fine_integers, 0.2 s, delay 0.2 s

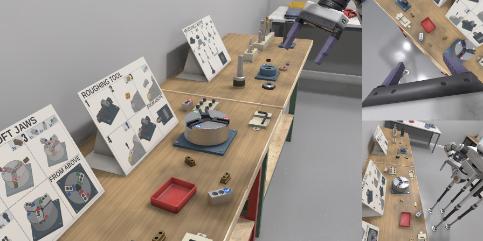R 505 96 414, 37 36 -86, 84 -53 14, 99. Base. Camera 396 1120 688, 37 -82 -43, -91 -41 -1
50499,9648,41381,-25239,-14480,-7787,9901,0,0,0

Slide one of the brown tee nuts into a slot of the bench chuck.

54651,15858,35438,-25256,-15902,-6487,8302,2,2,0
